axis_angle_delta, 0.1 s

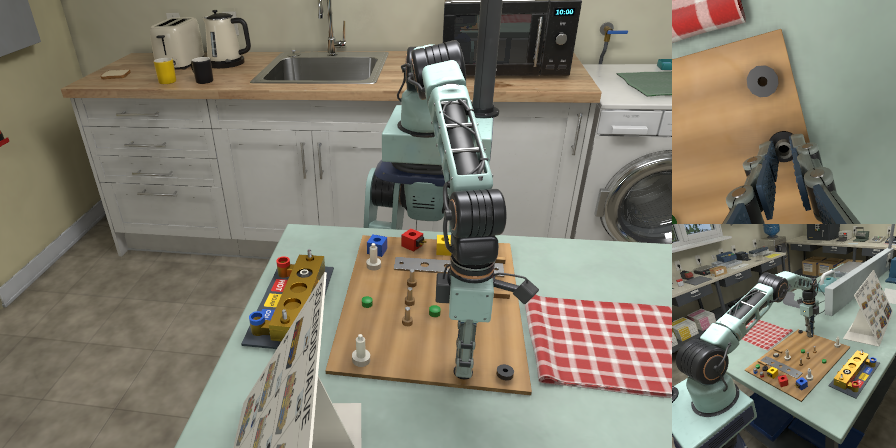R 699 148 38, 1 0 -100, 100 8 1, 16. Base. Camera 1386 148 709, -82 -25 -51, -26 96 -5

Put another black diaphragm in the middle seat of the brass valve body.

position: 0.0 0.0 0.3; gripper: 0.0
base: 0.0 0.0 0.0
